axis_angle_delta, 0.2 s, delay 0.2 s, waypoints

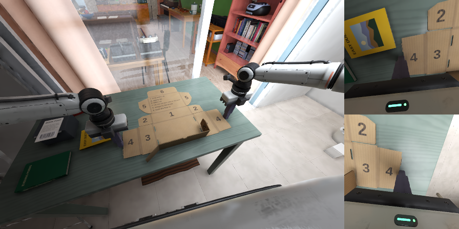R 487 -392 814, 0 -1 -100, 10 -100 1, 0. L 436 163 814, -1 2 -100, 10 -99 -2, 0. Base. Head -12 49. Camera 147 -17 1296, 65 -14 -75, -21 -98 0

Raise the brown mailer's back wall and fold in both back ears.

right position: -0.2 1.6 2.0; rotation: 1.00 0.02 0.05 4.2
left position: 0.2 -1.6 2.0; rotation: -0.99 -0.14 -0.07 4.5
base: 0.0 0.0 0.0
head: -0.9 0.0
